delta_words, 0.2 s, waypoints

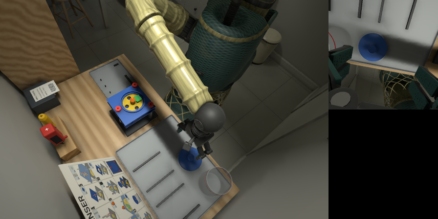R 170 698 231, 0 100 2, -55 -2 84, 112. Camera 879, 8 88 47, 100 -9 0

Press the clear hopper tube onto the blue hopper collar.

R right 40 down 9 near 48 ccw 9
